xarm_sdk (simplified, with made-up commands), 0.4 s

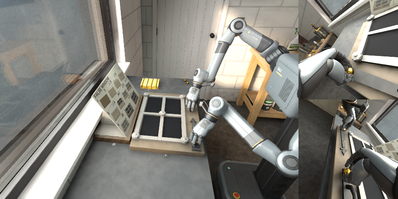R 549 -62 27, 0 1 -100, 45 89 1, 23, tips 17 26 124, 25 65 124, 6 64 124, -13 40 66. L 550 221 26, 1 2 -100, -67 -74 -2, 21, tips 17 -27 124, 25 -65 125, 6 -64 125, -13 -40 66. Base. Camera 703 862 718, 12 -81 -57, -99 -13 -1
right.set_servo_cartesian([549.3, -61.8, 26.7, 179.2, -0.3, 153.1])
right.set_gripper_position(200)
right.move_thumb(16.5, 25.6, 123.5)
right.move_index(25.2, 65.1, 124.0)
right.move_middle(5.6, 64.3, 124.4)
right.move_ring(-13.1, 40.1, 66.2)
left.set_servo_cartesian([549.6, 221.2, 26.3, -178.7, 0.1, -41.9])
left.set_gripper_position(184)
left.move_thumb(16.5, -27.1, 123.9)
left.move_index(25.1, -64.8, 124.8)
left.move_middle(5.6, -64.0, 124.7)
left.move_ring(-13.1, -40.5, 66.5)
base.move(0.0, 0.0, 0.0)

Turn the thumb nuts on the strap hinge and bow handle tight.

right.set_servo_cartesian([548.6, -60.2, 25.5, 179.4, -0.5, 134.9])
right.set_gripper_position(44)
right.move_thumb(18.1, 43.3, 118.7)
right.move_index(25.0, 58.4, 122.1)
right.move_middle(5.6, 55.5, 121.4)
right.move_ring(-13.1, 40.1, 64.2)
left.set_servo_cartesian([550.2, 221.6, 26.6, -178.9, 0.0, -60.4])
left.set_gripper_position(7)
left.move_thumb(19.8, -58.3, 111.3)
left.move_index(24.1, -49.6, 118.7)
left.move_middle(5.6, -50.6, 118.5)
left.move_ring(-13.2, -40.5, 62.4)
